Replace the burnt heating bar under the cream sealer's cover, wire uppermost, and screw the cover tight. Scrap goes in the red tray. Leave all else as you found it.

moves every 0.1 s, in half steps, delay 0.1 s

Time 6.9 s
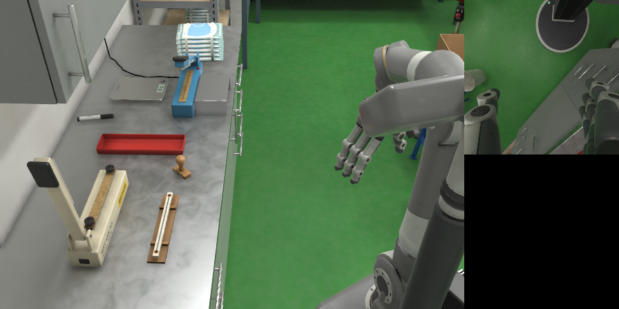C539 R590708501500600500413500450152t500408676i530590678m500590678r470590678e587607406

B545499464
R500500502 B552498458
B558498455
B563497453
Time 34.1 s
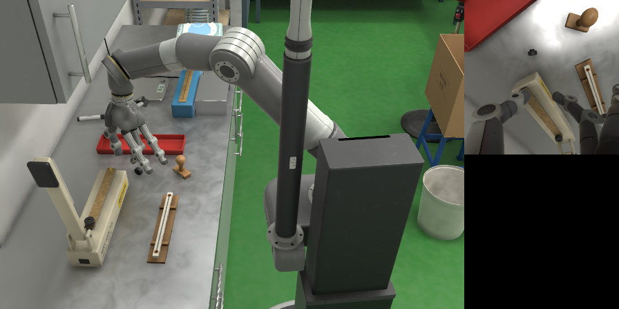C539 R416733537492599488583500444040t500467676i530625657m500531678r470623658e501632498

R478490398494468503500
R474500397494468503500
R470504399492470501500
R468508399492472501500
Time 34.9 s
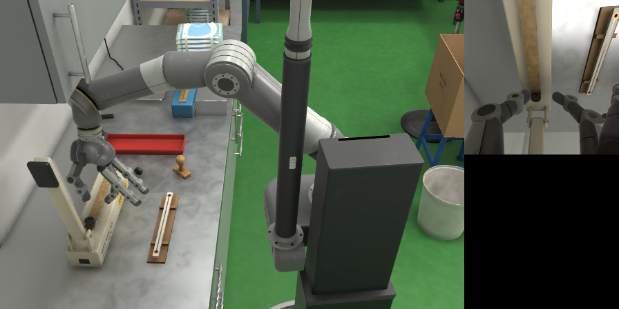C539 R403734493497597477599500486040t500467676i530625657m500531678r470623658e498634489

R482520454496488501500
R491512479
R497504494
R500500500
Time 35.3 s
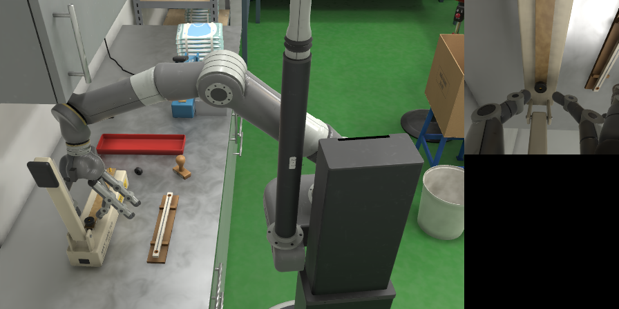C539 R400738485498597475600500493040t500467676i530625657m500531678r470623658e493639486

hold
Rt500502500m500498500
R502502500500510500500t500505499i500498502m500492498r500500499
R502506500500524500500t500502500i500499500m500498500r500501498
R502512500500534500500t500507498i500497502m500489497r500500499
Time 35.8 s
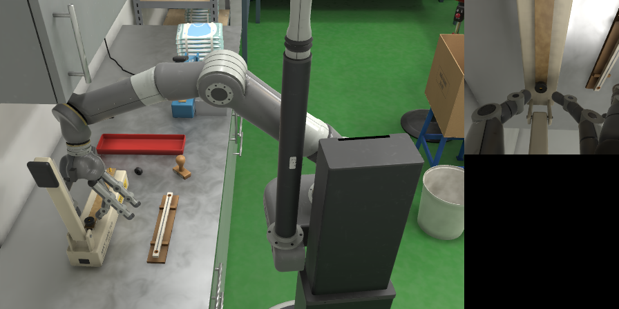C539 R399738485498597474599500490037t500469676i530625657m500529678r470623659e493639486

R502518500500538500500t500501500i500501499m500500501r500504496
R500524500500530500500t500509501m500497501
R500524500500516500500t500502501m500499502
R502516500500506500500t500503501m500497501
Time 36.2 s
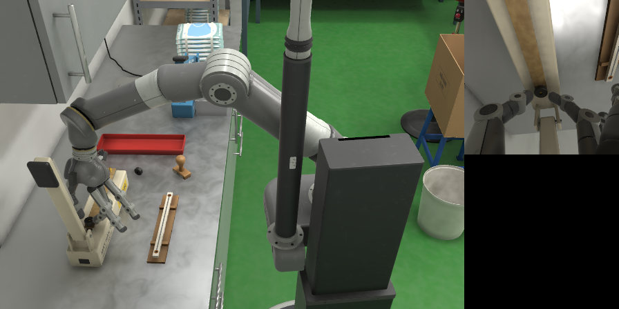C539 R400742485491597476594500465028t500473675i530624657m500524677r470619662e495637483

R502506502t500499500m500495500
Rt500507498i500497502m500491497r500504497
R500500500500496500500t500515494i500493506m500480491r500501499
R500500500500474500500t500524490i500493506m500470484r500496503
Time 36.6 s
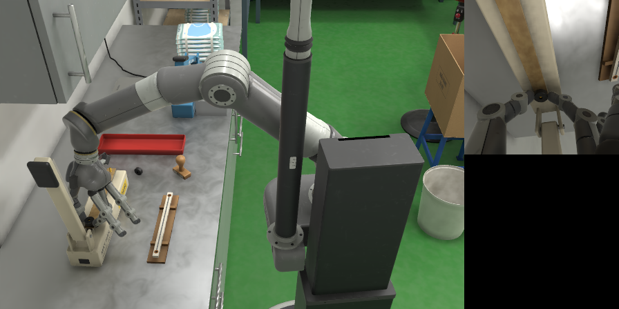C539 R400744485491597476593500463023t500474676i530625657m500521678r470619662e495637483

R498498500500448502500i500492506m500470485r500492506
R498498500500436500500t500523490i500492506m500470485r500492506
R498498500500434500500t500523491i500492506r500492506
R498498500500434500500i500492505r500492505
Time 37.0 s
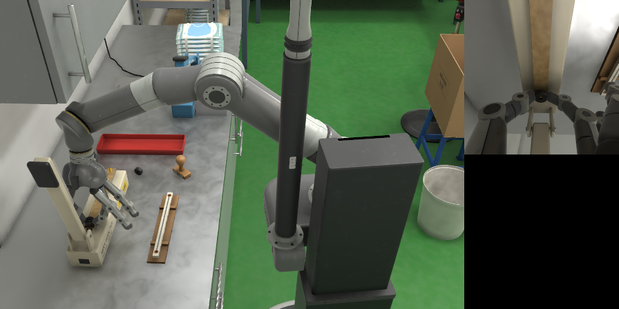C539 R399744485497597474599500489019t500477675i530616664m500519677r470616664e491641487

R498498500500436500500t500518493m500475489
R500498500498456500500t500507498i500501499m500490497r500501499
R500498500498480500500t500499500i500506496m500501500r500506496
R502498500500492500500t500498500m500502500
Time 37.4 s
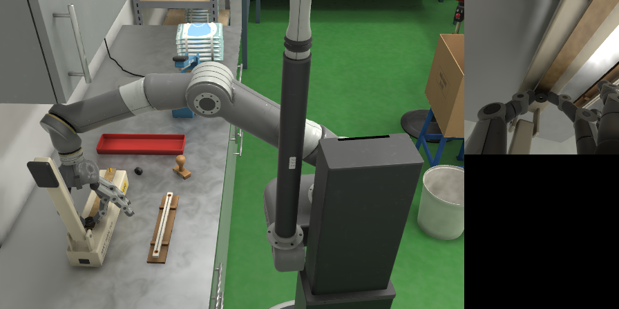C539 R399744485510597476592500538019t500477675i530608669m500519677r470607670e486648490

Rt500497500m500503500
R502498500500508500500t500496499m500503499
R502496500500518500500t500492500i500505496m500508500r500506496
R502494500500536500500t500493500i500508494r500508494
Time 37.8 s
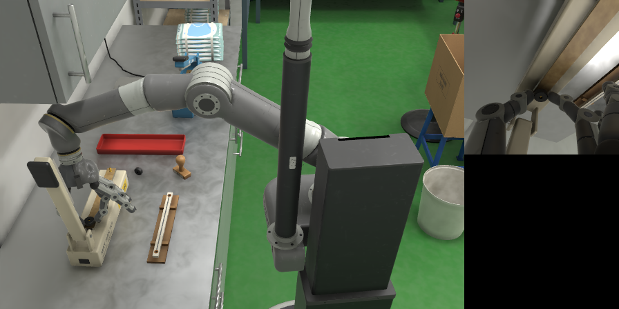C539 R399744485510597476592500539026t500473676i530613666m500522677r470613666e486648490

R504492499500554500500t500496501i500509494m500506501r500509493
R512492500500556500500i500507495m500503501
R520494499500546502500i500504497r500505496
R516496500500528502500m500501500
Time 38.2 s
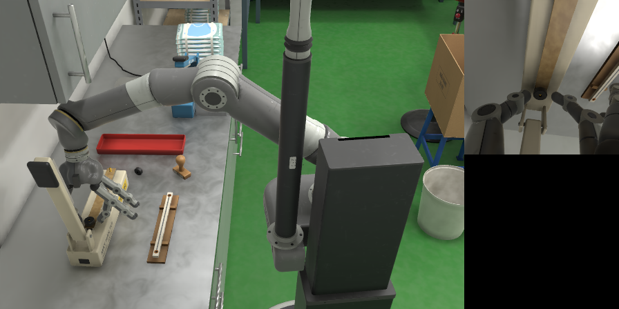C539 R400743485502596474600500506038t500467676i530623659m500529678r470621660e490642488

Rm500501500r500502498
Rt500502499r500502498
hold
R502500498i500500499r500503497
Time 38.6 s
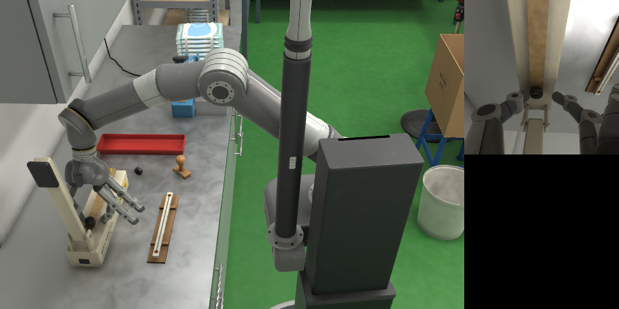C539 R402742484497596474600501493041t500465677i530624657m500530678r470622659e494638487

R510500483t500503499
R521500465i500501499
R541500460t500504499i500505496r500504496
R557502474t500506499i500505496
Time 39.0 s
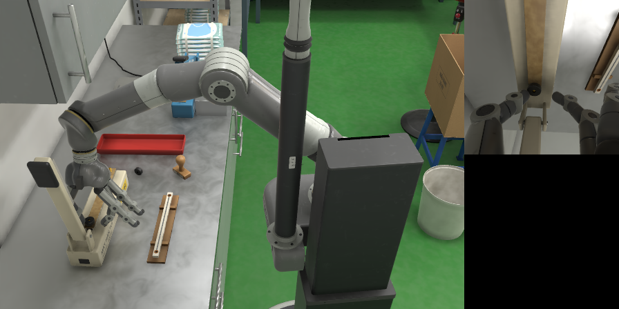C539 R403742481497596474600501493043t500464676i530621661m500530678r470622659e495637485

R556500510i500503497
R540498543500500498500t500502500
R510500559t500499500
R482502557i500503497
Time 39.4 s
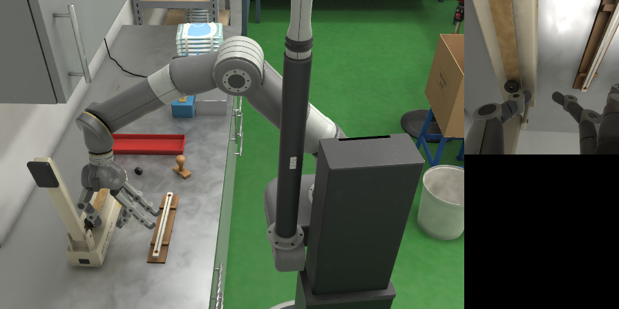C539 R413742480497597474600501493038t500469675i530624658m500530678r470622659e502630485

R458500532
R448500501
R454500476
R466500458t500497501
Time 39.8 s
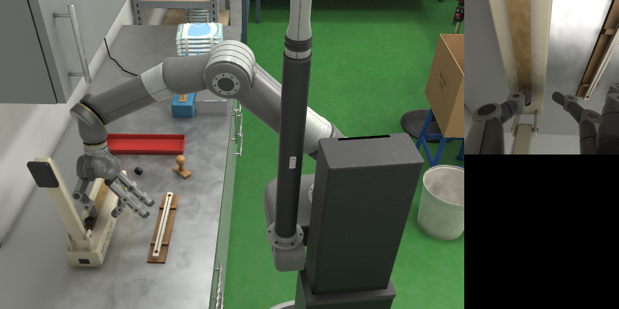C539 R407742490499597474600500493037t500470675i530623659m500530678r470622659e496636489

R489500449i500503497
R515502445t500498501
R539502458
R554502478
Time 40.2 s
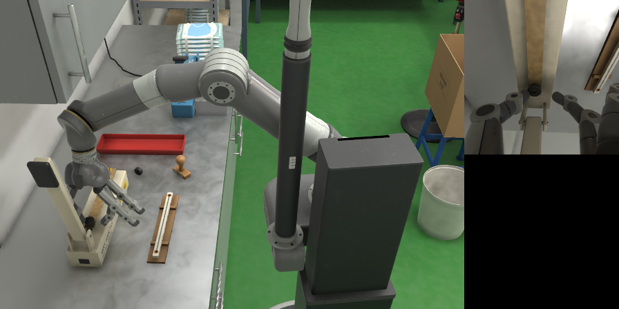C539 R402742483498597474600500493042t500465676i530623659m500530678r470622659e495637485

R552500513t500504500
R538500541
R512500557t500503500
R486502558
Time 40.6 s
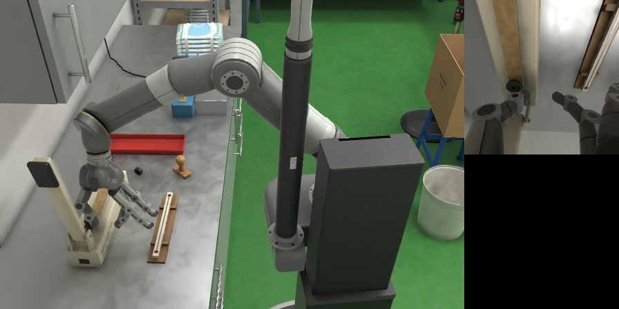C539 R413742482498597474600500494040t500467676i530622659m500530678r470622659e501631485

R464500531
R452500505t500498500
R457500480
R468500460t500496500
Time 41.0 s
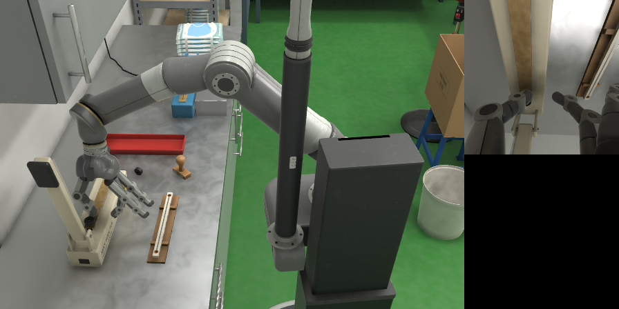C539 R407742490499597474600500493036t500471676i530622659m500530678r470622659e496636489

R491500447t500496500
R514502444
R539502458
R554502480
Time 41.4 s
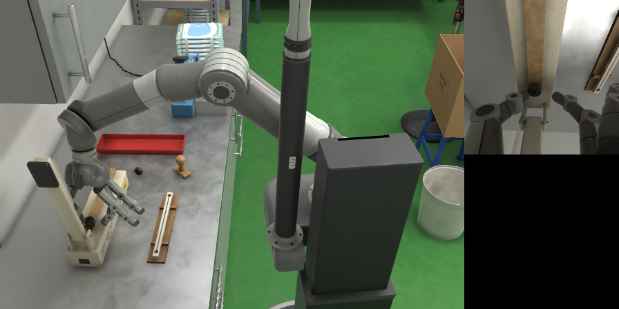C539 R402742483498597474600500493043t500464676i530622659m500530678r470622659e495637485

R552500513t500504500
R540500541t500505500
R512502557
R488502558t500502500
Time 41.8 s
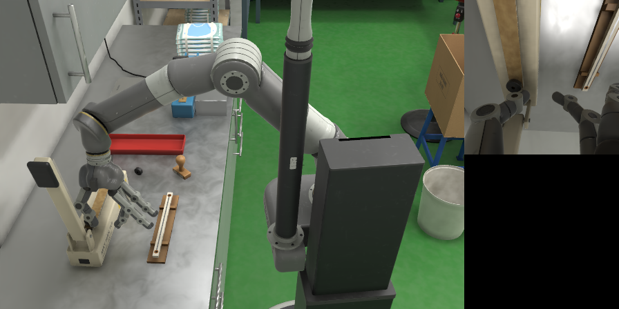C539 R413742481498597474600500494040t500467676i530622659m500530678r470622659e501631485

R466500533
R452500507t500499500
R455500480t500498500
R466500460t500496501
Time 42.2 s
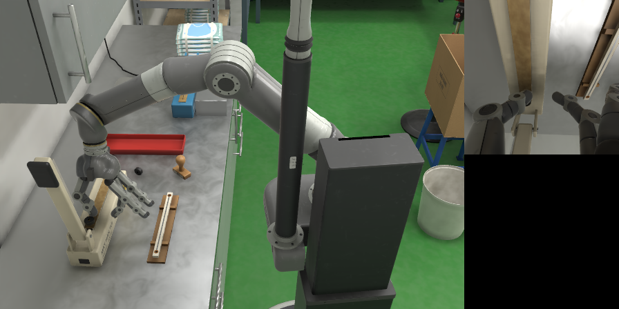C539 R407742490499597474600500493036t500471675i530622659m500530678r470622659e496636489

R491500447t500495501
R516502443
R541502458
R556502480
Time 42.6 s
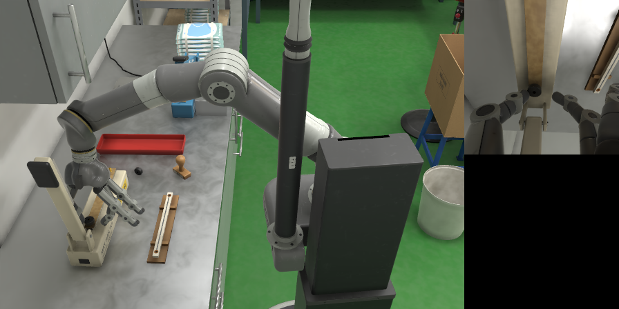C539 R403742481498597474600500493044t500463676i530622659m500530678r470622659e495637485

R552500513t500504499
R538500541t500505499
R512500559t500504499
R488502560t500502500
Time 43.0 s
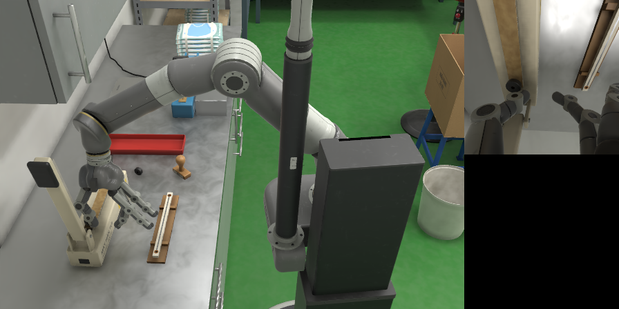C539 R413742481498597474600500494040t500467676i530622659m500530678r470622659e501631485

R464502533
R452500505t500499501
R457500480t500499500
R468500460t500496501
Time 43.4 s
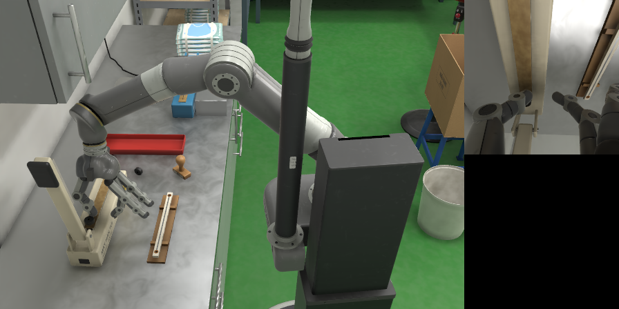C539 R407742490499597474600500493036t500471675i530622659m500530678r470622659e496636489

R491500447t500495501
R516502441
R541502458
R556500480t500503500
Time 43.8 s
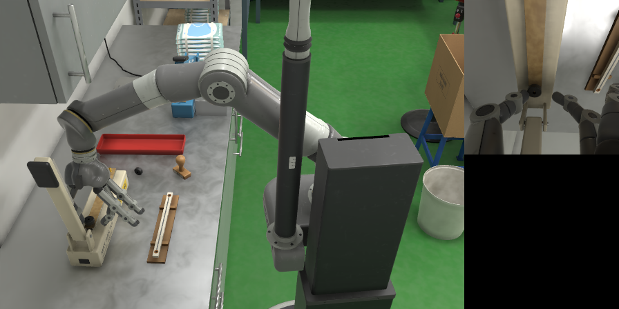C539 R403742481498597474600500493044t500463677i530622659m500530678r470622659e495637485

R551498515t500504499
R538498541t500504499
R512502559t500504499
R488502558
